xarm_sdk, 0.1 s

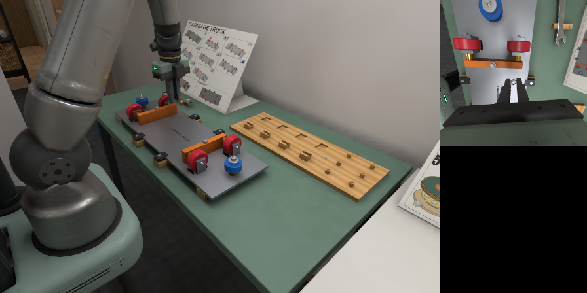R 424 268 76, 0 0 -100, 99 15 0, 12. Base. Camera 27 -465 423, 53 65 -55, 78 -62 1
arm.set_servo_cartesian([424.2, 268.0, 76.4, 179.8, -0.2, 98.6])
arm.set_gripper_position(93)
base.move(0.0, 0.0, 0.0)

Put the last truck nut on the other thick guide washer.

arm.set_servo_cartesian([411.7, 301.1, 79.1, 179.8, -0.1, 107.8])
arm.set_gripper_position(54)
